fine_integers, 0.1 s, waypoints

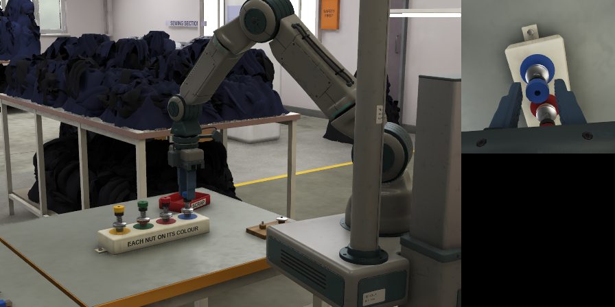R 520 250 925, -1 -1 -100, -100 -6 1, 36. Base. Camera -987 896 1373, 87 -45 -21, -46 -89 0
52035,24961,92539,22755,-21530,-9,3626,0,0,0

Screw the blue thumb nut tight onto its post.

52092,24955,92619,28805,-12303,13,3626,4,1,0
